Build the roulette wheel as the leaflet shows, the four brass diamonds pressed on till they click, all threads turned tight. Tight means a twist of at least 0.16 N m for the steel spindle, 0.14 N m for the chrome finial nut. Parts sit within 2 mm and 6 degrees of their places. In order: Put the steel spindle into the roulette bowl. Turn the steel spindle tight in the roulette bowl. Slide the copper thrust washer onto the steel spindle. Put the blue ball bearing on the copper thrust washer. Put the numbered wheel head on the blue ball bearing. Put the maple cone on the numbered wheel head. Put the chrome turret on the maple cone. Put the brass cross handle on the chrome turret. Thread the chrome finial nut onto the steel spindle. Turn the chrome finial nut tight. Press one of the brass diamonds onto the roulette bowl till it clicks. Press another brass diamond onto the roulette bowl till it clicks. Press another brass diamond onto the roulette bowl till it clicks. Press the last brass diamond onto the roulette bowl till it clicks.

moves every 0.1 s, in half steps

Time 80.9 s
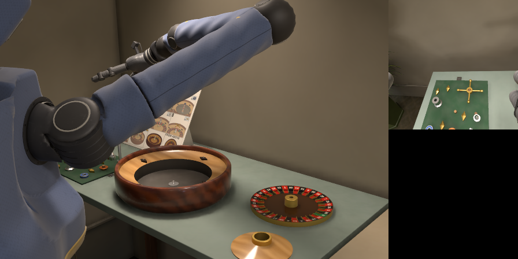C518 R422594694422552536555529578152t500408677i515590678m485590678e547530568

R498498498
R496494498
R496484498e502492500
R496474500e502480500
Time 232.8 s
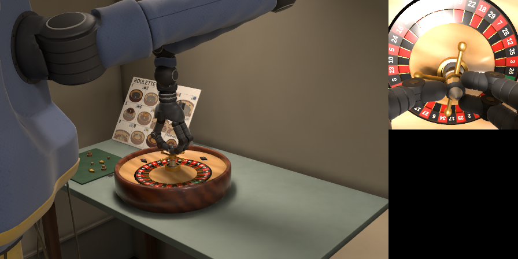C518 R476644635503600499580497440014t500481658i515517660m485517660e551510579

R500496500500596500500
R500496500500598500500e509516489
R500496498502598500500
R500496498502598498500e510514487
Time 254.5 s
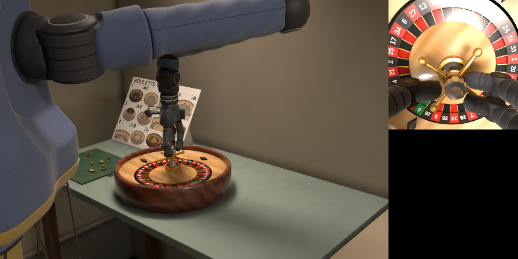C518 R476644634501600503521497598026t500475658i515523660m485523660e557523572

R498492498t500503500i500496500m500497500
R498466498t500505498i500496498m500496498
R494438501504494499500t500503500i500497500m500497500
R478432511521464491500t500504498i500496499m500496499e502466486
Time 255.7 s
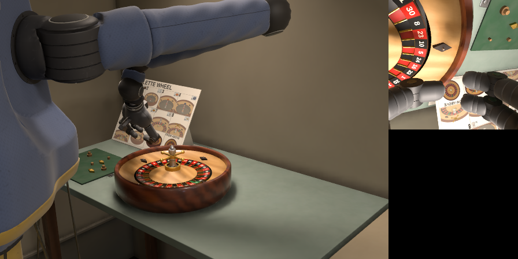C518 R447638659501580560418466546019t500479658i515520660m485520660e547527588

R422536563502432470500e484540532
R419540565496430469500e470528543
R417542570484426470500e450506564
R419544570471426472500e434502578
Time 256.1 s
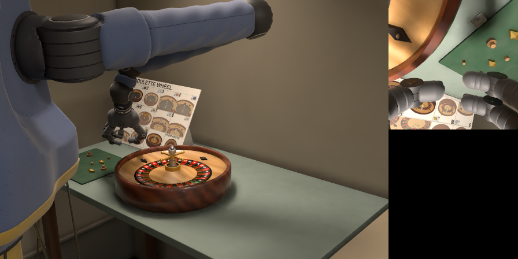C518 R429648673490586551401490497019t500479658i515520660m485520660e537531602

R428538564463434477500e432530574
R439532555458444483500
R446530548460450485500e414532578
R446526546463454487500e401526580
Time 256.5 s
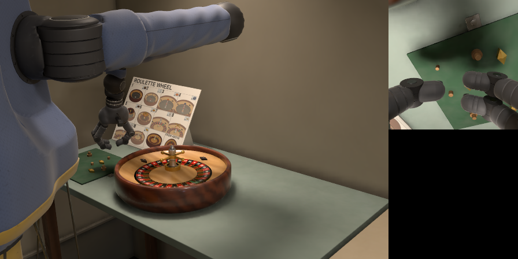C518 R418655684487597522408497461019t500479658i515520660m485520660e519535620

R446530544465458492500e391512579
R446526546469462492500e379502578
R451528538479466493500e391506563
R458524533488472497500
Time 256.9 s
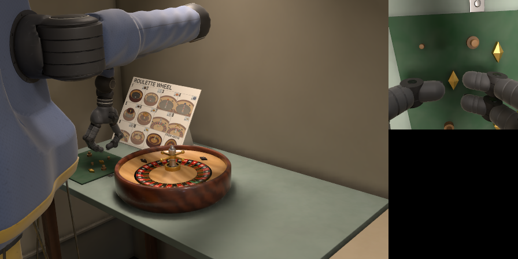C518 R405663694491599493425489435019t500479658i515520660m485520660e495537636

R478512517
R494502503500496500500
hold
hold
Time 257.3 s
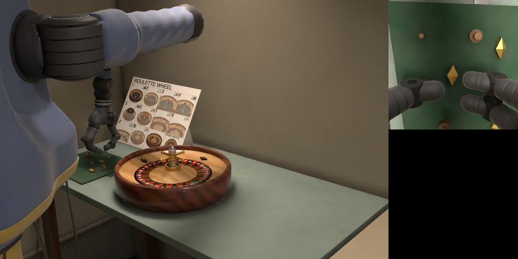C518 R404664695491599492428488432019t500479658i515520660m485520660e490537638

R485514488493500505500
R474528479489500511500
R477530477489500511500
R484522484493500509500
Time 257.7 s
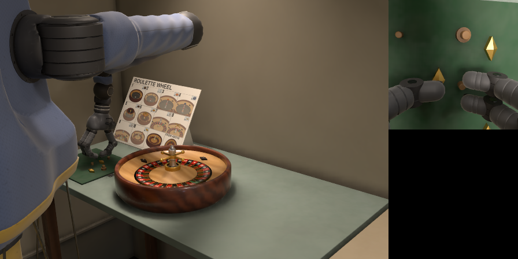C518 R400669691484598485429478433019t500479658i515520660m485520660e489543639

R491518491495500505500
R497514496
R496506498
hold
hold
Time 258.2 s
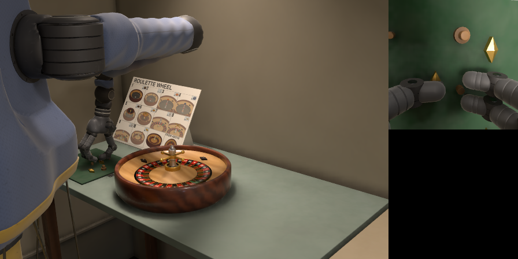C518 R399672691483597484429476433018t500479657i515520660m485520660e489546638

Rt500499502
R503500494
R511500491502500498500t500498502
R520500488
R522498487502500498500t500497502
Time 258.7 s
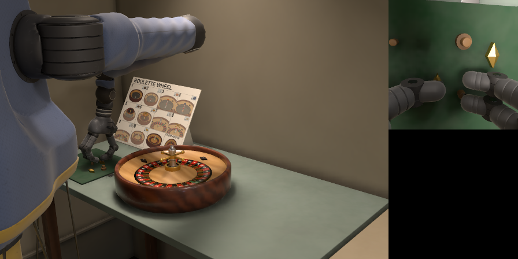C518 R401672690483597485429477433018t500479658i515520660m485520660e492546637

R519488492502500496500
R512472501502500496500t500499500
R509462511503500494500t500501499
R514462518505500495500
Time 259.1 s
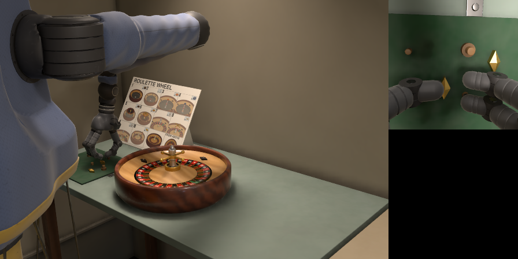C518 R405667690486598487428481433020t500477659i515520660m485520660e494542636

R514472518
R507484509
hold
hold
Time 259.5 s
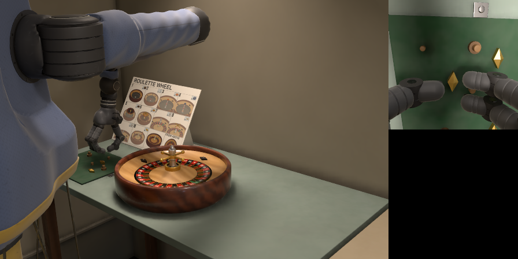C518 R408664693487598488428483433019t500478659i515520660m485520660e495539636

R488516500
R481534504
R481540504
R488536502
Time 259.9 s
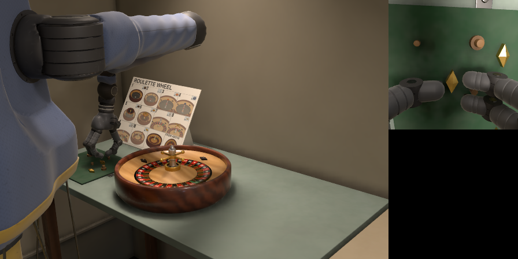C518 R405669693487598488428482432019t500478659i515520660m485520660e491544638

R492530499
R496520498
R498508498
hold
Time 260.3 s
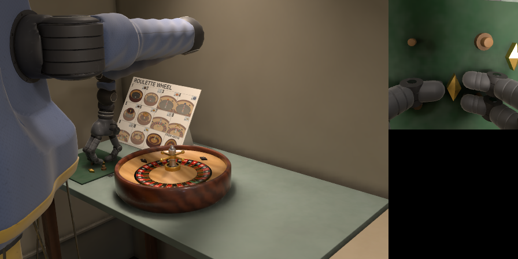C518 R404675694487598488428483433019t500479658i515520660m485520660e490547638

hold
Rt500504500i500495500m500495500
hold
Rt500504500i500495500m500495500
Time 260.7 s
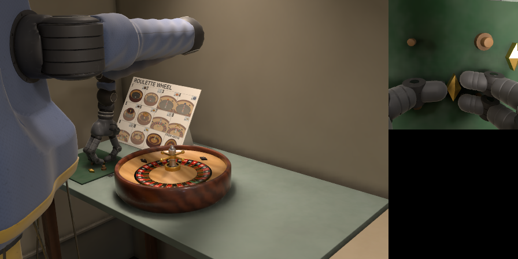C518 R404675694487598488428483433012t500482658i515516660m485516660e490547638

Rt500503500i500495500m500495500
Rt500503500i500495500m500495500
Rt500503500i500495500m500495500
Rt500499500i500499500m500499500
Rt500501499i500499499m500499499
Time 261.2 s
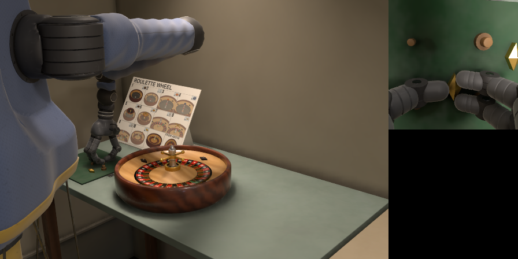C518 R404675694487598488428483433007t500483659i515512661m485513661e490547638

R498500498500502498500t500502498i500498498m500498498
hold
R496498500500500500500t500503499i500497499m500497499
R498498500
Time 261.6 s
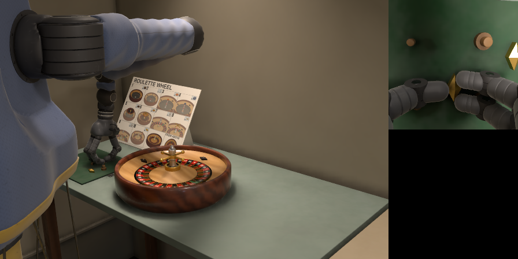C518 R404675694488599488428483433007t500483658i515512660m485513660e490547638

hold
R498498498
hold
R500488498
R502470496
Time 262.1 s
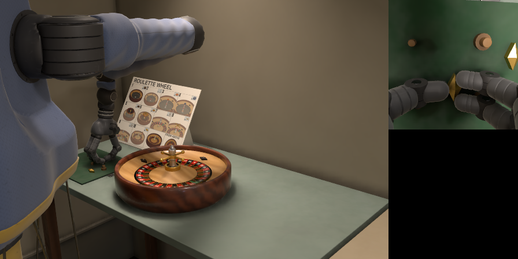C518 R404674694488599488428483433007t500483658i515512661m485513661e490547638

R516452486
R538438468500498500500
R562434455
R573436447500498500500
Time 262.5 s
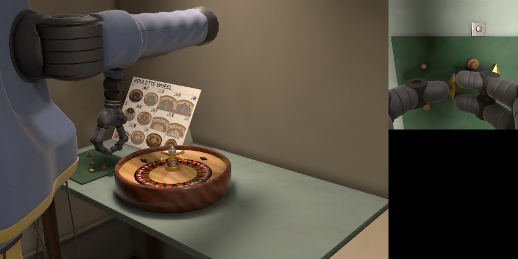C518 R415661686488599489428483432007t500483658i515512661m485513661e501539632

R580442443
R582448442498498500500e580460443
R584458442498496500500e572464442
R584468438e574478437
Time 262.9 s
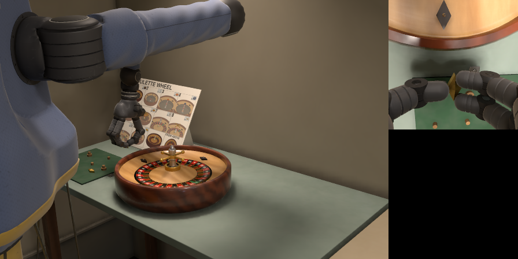C518 R433651674488599489430484431007t500483658i515512661m485513661e520531619

R577480445498498500500e564486441
R562496453
R538496472
R514500488
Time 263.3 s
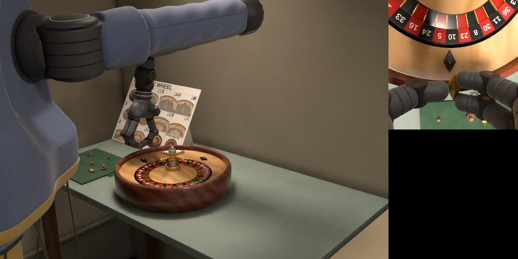C518 R445650665487599489430483430007t500483658i515512661m485513661e532529608

hold
hold
hold
R510518487498498500500
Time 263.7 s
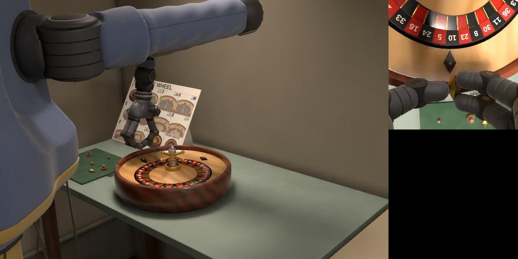C518 R445650665488599488430483430007t500483658i515512661m485513661e532529608

R517538480
R514538484
R505526489500500502500
R499516494
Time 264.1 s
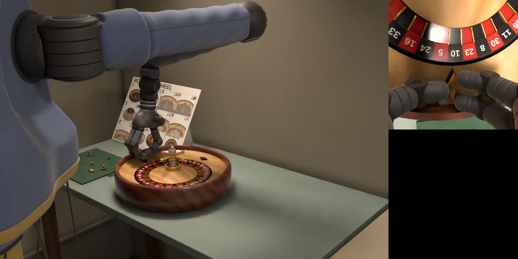C518 R448659662487598487431481430007t500483658i515512661m485513661e534534606

R498510498
R498506498
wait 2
Rt500501499i500498499m500498499
Rt500500499i500499500m500499500
Rt500498500i500502500m500502500
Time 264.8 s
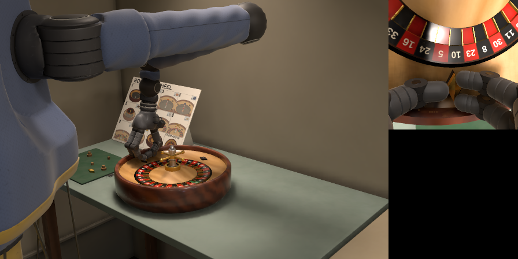C518 R448660662487598487431481430007t500483658i515512661m485513661e534535606

Rt500497500i500503500m500503500
Rt500496500i500505500m500505500
Rt500495500i500507500m500508500
Rt500498501m500507500
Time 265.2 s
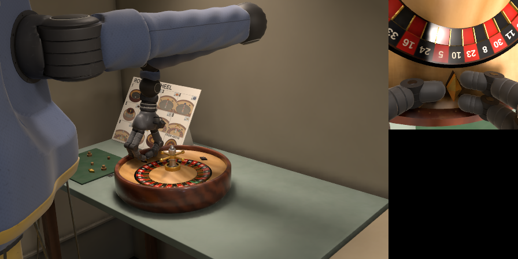C518 R449660662487598487431481430015t500479658i515517661m485517660e534535606

Rm500506500
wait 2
Rm500499500
Rm500498500
hold
Rm500498499
hold
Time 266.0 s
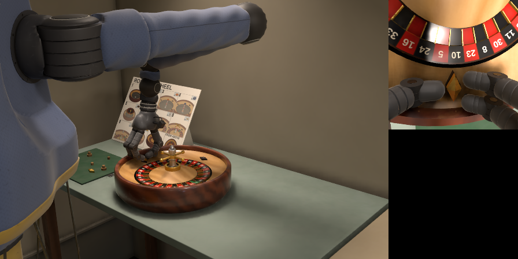C518 R448660662487598487431481430020t500478659i515520661m485521660e534535606

R498486500496500503500t500492499i500508499m500508499
R498466500491500509500m500509500
R493460493486500514500m500507501
R482470482482500516500t500497500i500503500
